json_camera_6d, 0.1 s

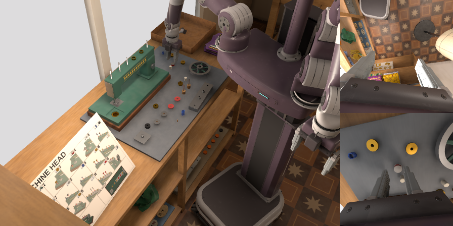R 13 -297 1877, 0 68 74, 84 39 -37, 35. L 394 124 969, 1 68 73, 61 58 -54, 94. Base. Camera 1230, -1 -68 -73
{"right": {"position": [0.013, -0.297, 1.877], "rotation": [0.539, -0.622, 0.568, 0.842, 0.394, -0.367], "gripper": 0.035}, "left": {"position": [0.394, 0.124, 0.969], "rotation": [0.795, -0.449, 0.408, 0.607, 0.579, -0.544], "gripper": 0.094}, "base": [0.000, 0.000, 0.000]}

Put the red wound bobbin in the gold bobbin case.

{"right": {"position": [0.012, -0.285, 1.882], "rotation": [0.539, -0.622, 0.568, 0.843, 0.395, -0.367], "gripper": 0.035}, "left": {"position": [0.394, 0.125, 0.969], "rotation": [0.795, -0.450, 0.408, 0.607, 0.580, -0.544], "gripper": 0.094}, "base": [0.000, 0.000, 0.000]}
